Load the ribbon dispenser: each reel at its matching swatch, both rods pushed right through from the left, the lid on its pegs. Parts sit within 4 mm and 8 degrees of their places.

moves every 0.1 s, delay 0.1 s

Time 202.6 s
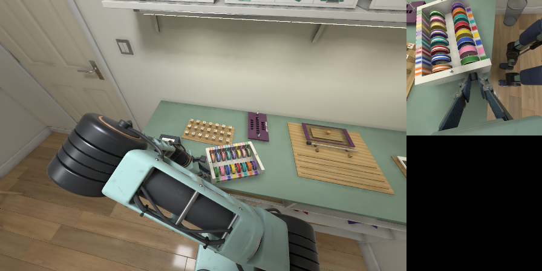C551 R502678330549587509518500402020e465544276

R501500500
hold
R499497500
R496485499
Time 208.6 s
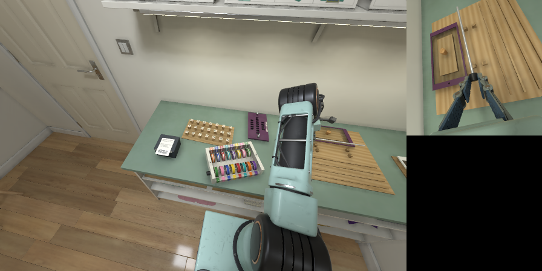C551 R657663384551586501481513403020e563558331

R453489491
R449498490500499500500e461475496
R447499490500498500500e461477494
R448500489500498500500e461481493
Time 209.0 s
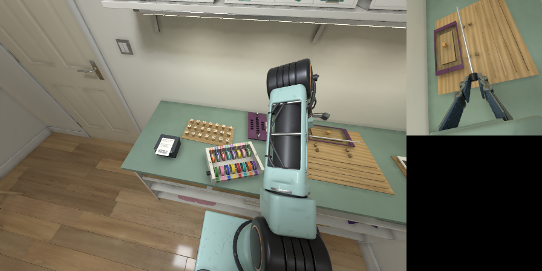C551 R637657380551586505484515402020e546545328

R448500490501498500500
R448500490501498500500
R447500489500498500500
R448500490500498500500
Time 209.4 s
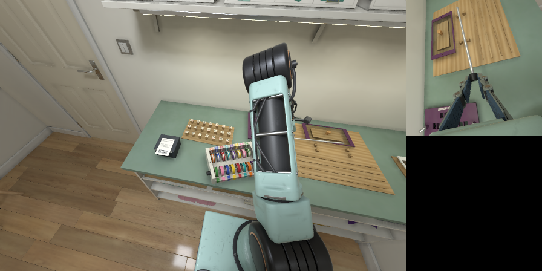C551 R613658375551586508488517402020e528538324

R447500490501498500500
R447500490501497500500
R447500490501497500500
R448500490501498500500
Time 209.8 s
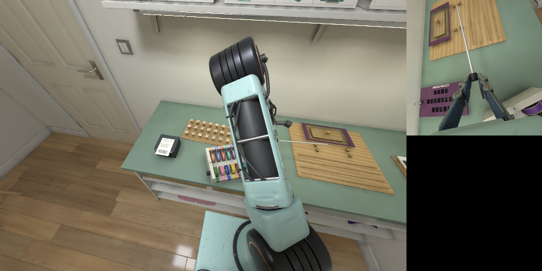C551 R590658370550586512492519402020e510535316

R448500489501498500500
R447500489501497500500
R447500490501497500500
R449500491501497500500
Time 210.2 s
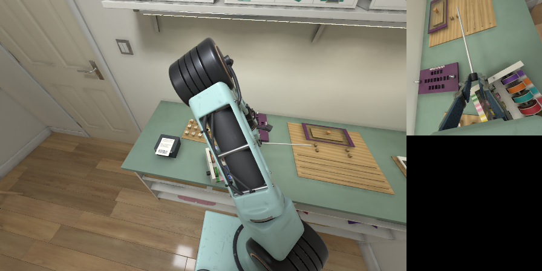C551 R566658365550585516496521402020e494534305

R449500490501497500500
R448500490501497500500
R447501490501497500500e475500470
R447501490501497500500e477501469
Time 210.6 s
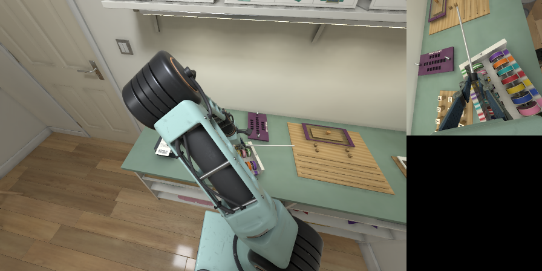C551 R543658360549585520501523403020e481534292

R447500490502497501500
R447500490502497501500
R449500490501497500500
R447500490501497500500
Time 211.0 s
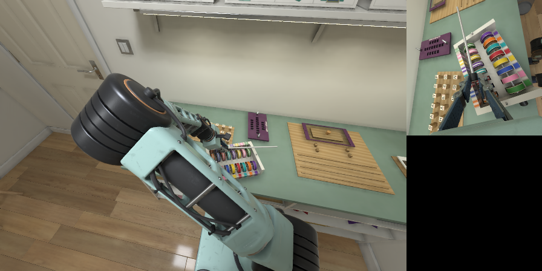C551 R520657355547585525505525403020e471536277

R447500490501497500500
R447501490501497500500
R449501490501498500500
R448501490501498501500
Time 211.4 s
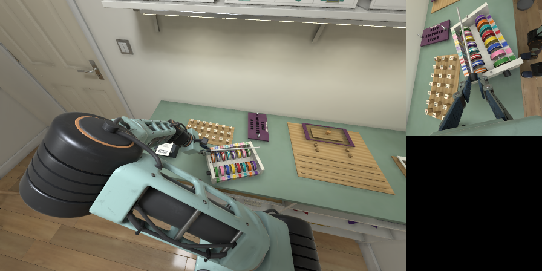C551 R497657350546584528509527404020e465540265

R448501490501497501500
R448500490501497500500
R448500490502497500500
R447501490
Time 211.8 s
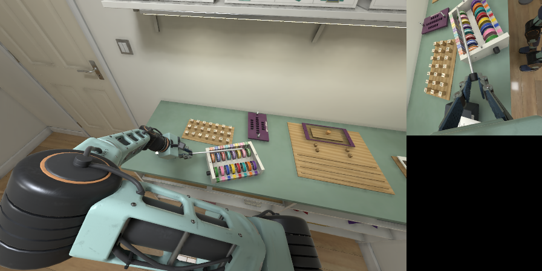C551 R474657345545584531513529405020e460545256

R447501491501498500500
R447501491501497500500
R448501490501497501500
R448504490501498501500
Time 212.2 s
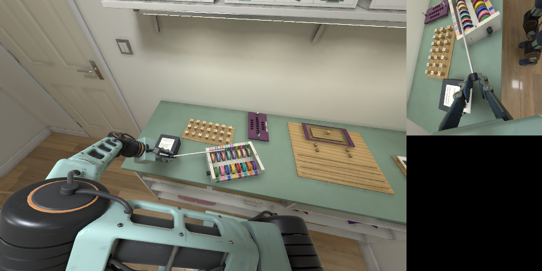C551 R450658341544583534516530406020e456553253

R449508491
R457516492500499503500
R468522495499499506500
R483523497499499506500
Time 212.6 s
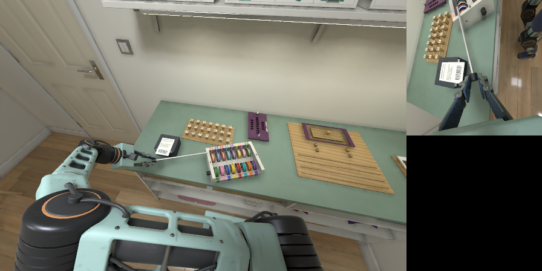C551 R430663336541584535516531406020e453563255

R496520500500500505500
R502511501500500503500
R501504500
hold
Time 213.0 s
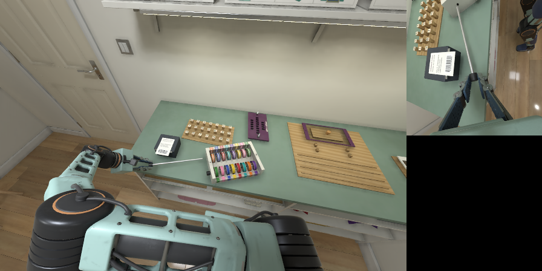C551 R427669336536587535515531406020e452565255

hold
R504505501500500498500
R508511501501500497500
R507515500501500496500
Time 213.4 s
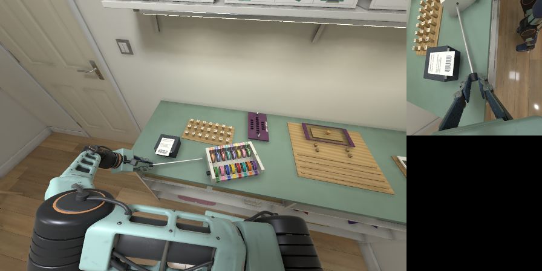C551 R428671336537586535515531406020e452567255

R504514500501500495500
R503510501
R503505501500500498500
R502501500
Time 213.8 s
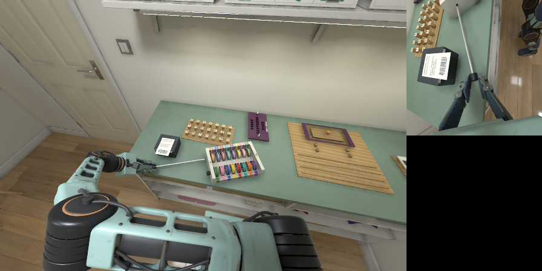C551 R430676336542583536517531407020e451572256

hold
hold
R503500500
R506500501
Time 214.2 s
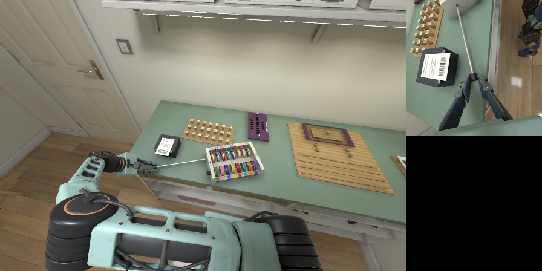C551 R431677336542583535517531406020e451572256

R508500501
R510500502
R515501503
R521501504
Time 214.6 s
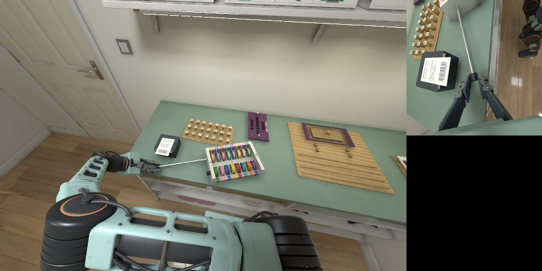C551 R436677337542583535517531406020e451570255

R529500505
R536500506500500499500
R539501507
R538501507
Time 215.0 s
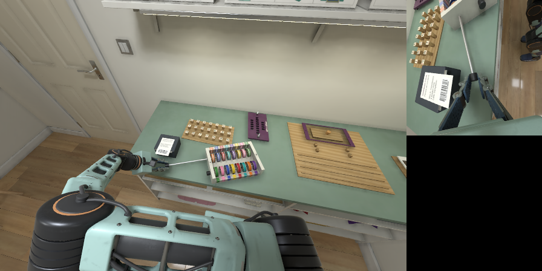C551 R451677340543583536518531407020e452564255

R537500506
R532500505
R519500503
R506500501
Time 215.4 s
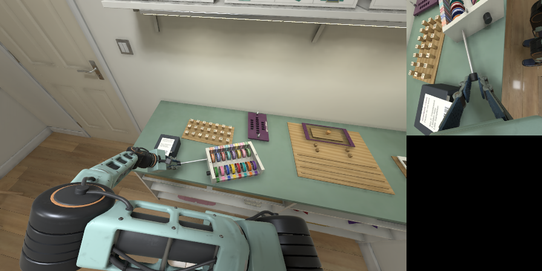C551 R464678342543583536517531407020e454560257

hold
hold
hold
R509500502
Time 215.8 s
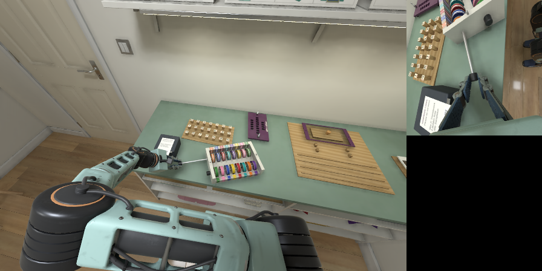C551 R464678343543583536517531407020e454560257

R519501504
R527501506
R532500506500500499500
R534500506
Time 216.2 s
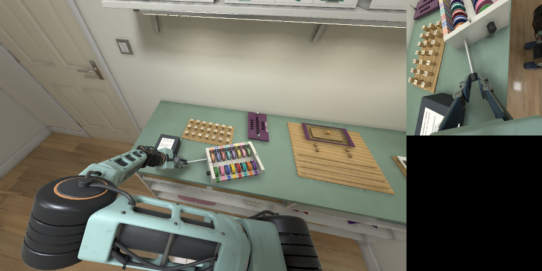C551 R475678345543583536518531407020e455558260

R532500505
R526500504
R518500503
R509500502
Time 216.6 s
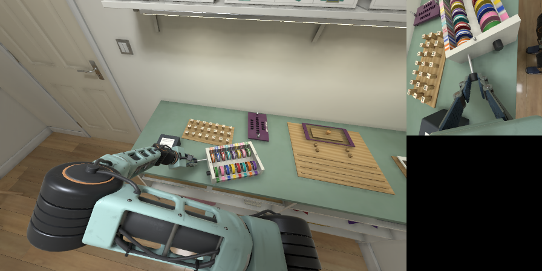C551 R486678347543583536518531407020e456556263

hold
hold
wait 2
R508500502
R516499503
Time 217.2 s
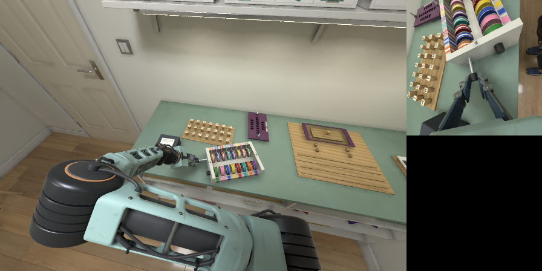C551 R487678347544583536518531407020e456556264

R518499503
R516500503
R512500502
R509500502
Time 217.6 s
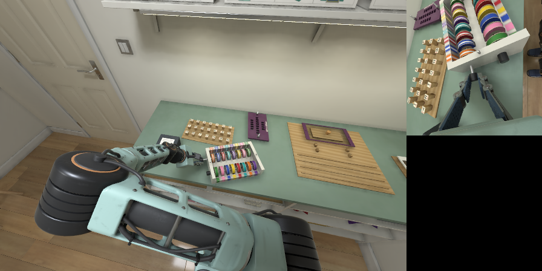C551 R495678349543583536518531407020e458554268

R507500501
R507500501
R507500501
R506500501
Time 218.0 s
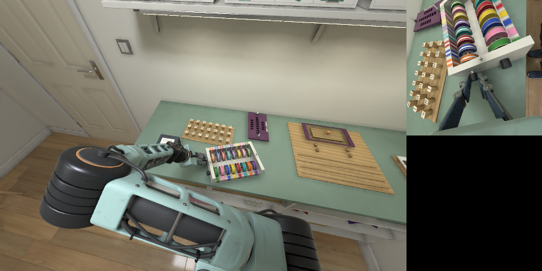C551 R498678350543583536518531407020e458553269

hold
hold
R501500500500500500511
hold
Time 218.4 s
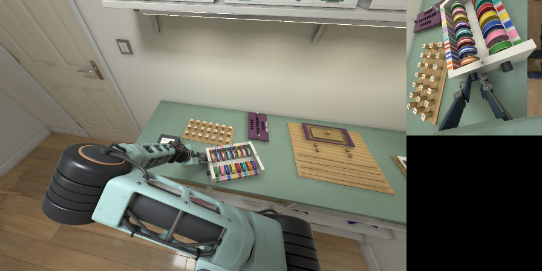C551 R499678350543583536518531407020e459553270

hold
hold
R499498500
R497489500
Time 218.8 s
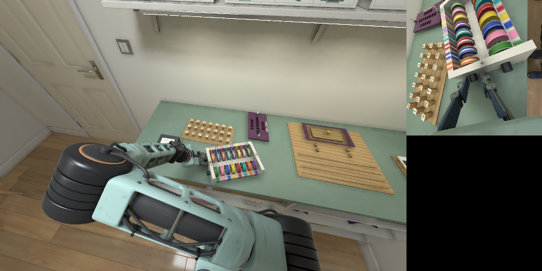C551 R499678350543583536518531407032e459553269

R493477499
R490467498
R489462498
R490464498
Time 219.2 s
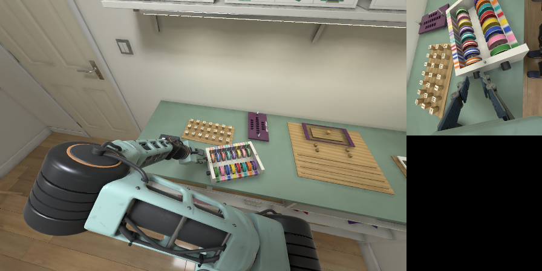C551 R496667349543583536518531407032e462544263

R492469499
R496483500
hold
hold
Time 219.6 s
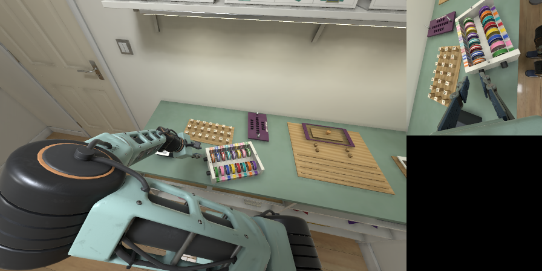C551 R493656349543583536518531407032e464539260

hold
hold
B500498500
B500495500
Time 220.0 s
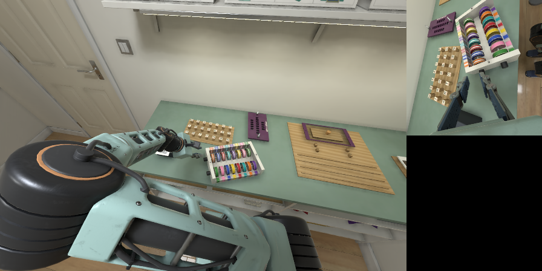C551 R493656349543583536518531407032e465539260

R500500499 B500492500
B501488500
R500500500 B501485500
B501482500
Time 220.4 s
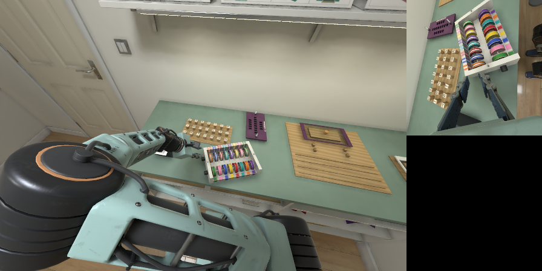C551 R493656349543583536518531407032e464539259

B501479500
B502476500
B502473500
B502471500
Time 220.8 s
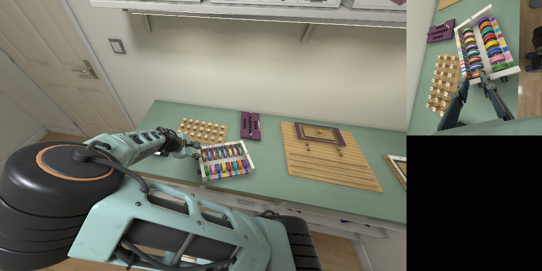C551 R493656349543583536518531407032e464539259

B501469500
B501467500
B502466500
B503464500
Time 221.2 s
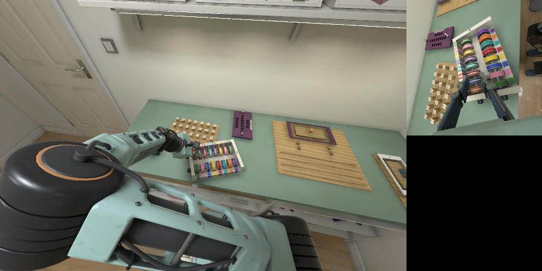C551 R493656349543583536518531407032e464539260

B502463500
B502462500
B502462500
B502462500
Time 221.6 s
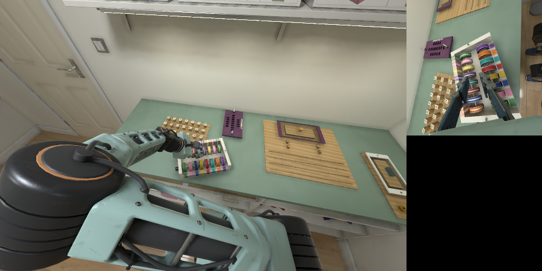C551 R493656349543583536518531407032e464539260

B502461500
B502462500
B502463500
B502463500
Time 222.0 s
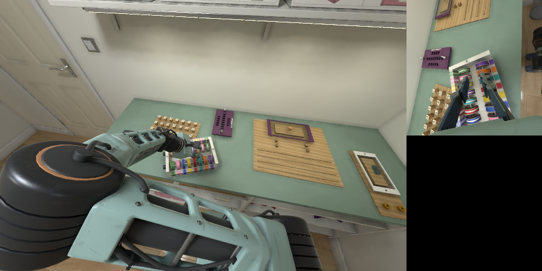C551 R493656349543583536518531407032e464539259

B502465500
B502467500
B502469500
B502471500
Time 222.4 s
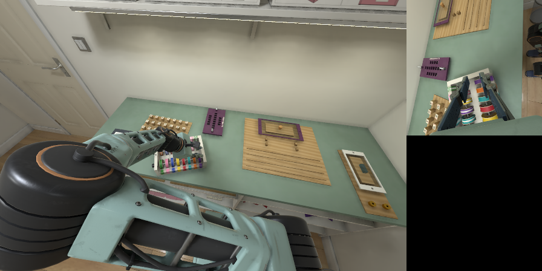C551 R493656349543583536518531407032e464539259

B502473500
B501476500
B501479500
B501482500
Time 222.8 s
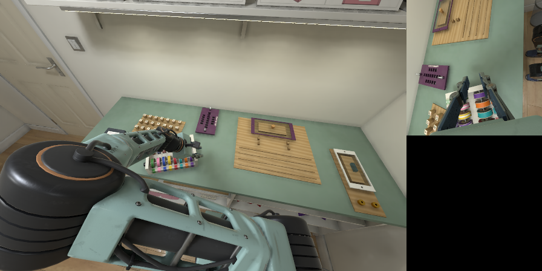C551 R493656349543583536518531407032e464539260

B501484500
B501487500
B501491500
B500495500
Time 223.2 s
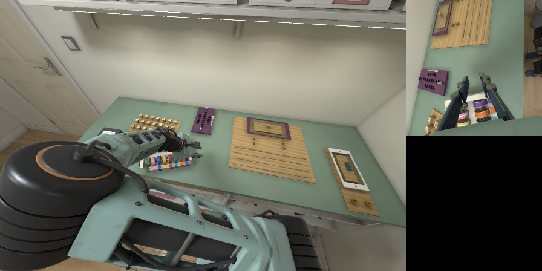C551 R493656349543583536518531407032e464539260

hold
hold
hold
hold
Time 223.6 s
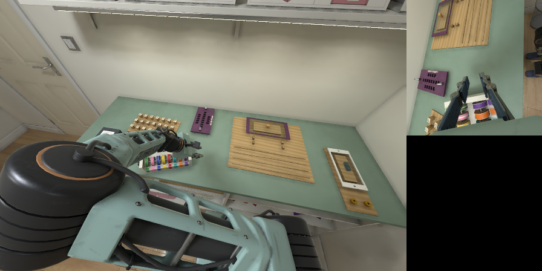C551 R493656349543583536518531407032e464539259

hold
R512500507499498500512
R526500515498495500500
R538501521496492501500
R542500523495490501500
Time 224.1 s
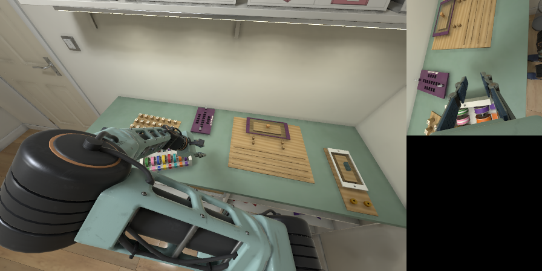C551 R500656353542584536523529407044e469535268

R545500524495488500500
R545500524495487500500
R544500524495486501500
R544500524494486501500
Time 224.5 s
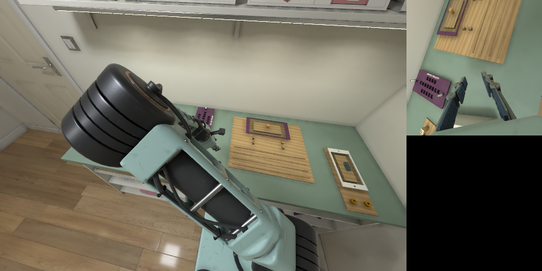C551 R520656364535586537539522411044e484528287

R545500525494486501500
R544501525494485501500
R544501525494484501500
R544500525494485501500
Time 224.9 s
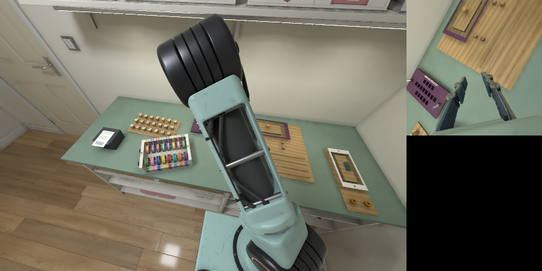C551 R539657375526590535559514420044e510522304

R545500525493485501500
R544500525493484501500
R545499525494484501500
R546500525494485502500
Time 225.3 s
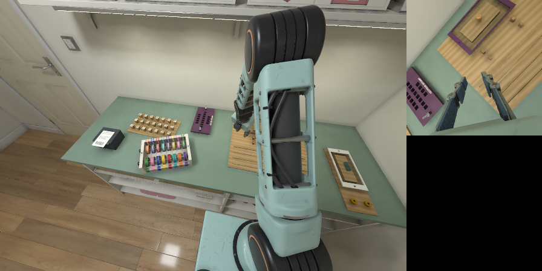C551 R558657387518593531576507436044e540524312

R545501525494486502500
R545501525495486501500
R546502525495485501500
R545504525495486501500
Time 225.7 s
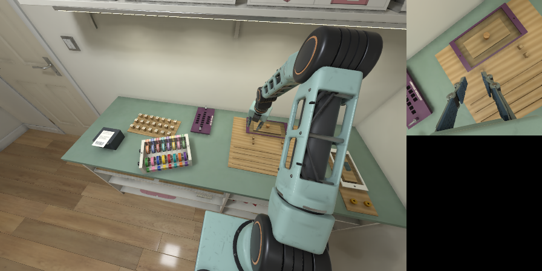C551 R578657399510596525589503454044e564533317

R544508525496487500500
R542511525497488500500
R540514523497490500500
R536516521497492500500
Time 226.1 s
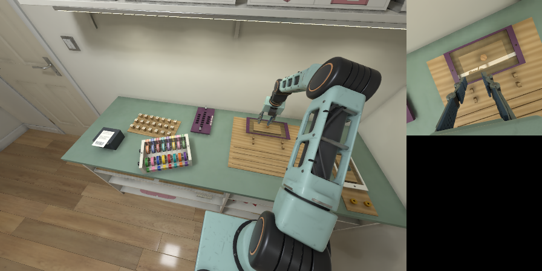C551 R597660410505598519596501472044e578552323

R528515517499494500500
R520511513500497499500
R511505507
hold
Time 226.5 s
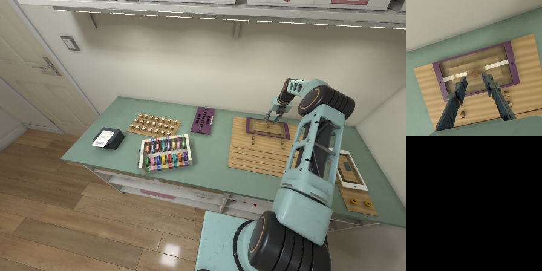C551 R608666416503599516598500479044e581567327

hold
hold
R499509501
R498517500500499500500
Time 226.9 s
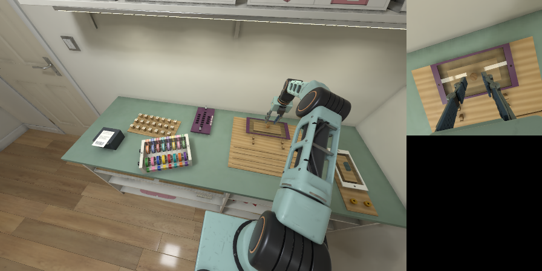C551 R608666417504598517598500479044e581567327

R498521500
R499519501
R499515500
R499509500501500500460
